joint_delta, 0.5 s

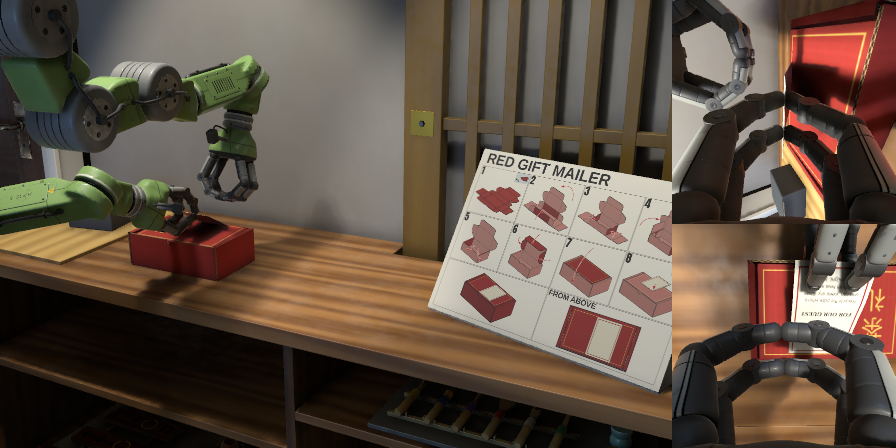R joints -3 25 58 11 64 -149 -28, 546 -165 132, -34 3 -94, -4 100 5, 0, tips 18 -8 130, 18 5 130, -18 6 130, -18 -7 130. L joints -62 -7 19 88 -37 -82 91, 480 -120 122, 92 0 -39, -39 1 -92, 0, tips 18 6 146, 18 -6 146, -18 -6 146, -18 6 146. Torso joints 757. Base. Camera -675 -1100 572, 83 46 -31, 48 -88 -2

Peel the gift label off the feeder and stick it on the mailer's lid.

R449521390547465551540501t500501499i500498498m500498499r500503499 L516499524494577477468500t500496498i500508497m500508497r500493497 B500500500
